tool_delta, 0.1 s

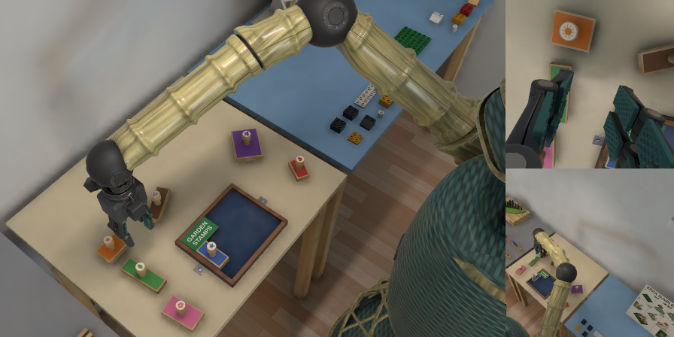R -253 1046 588, 1 100 -1, 65 0 76, 45. Camera 1170, 0 81 58, 100 0 0

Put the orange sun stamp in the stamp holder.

R540472516500501502500
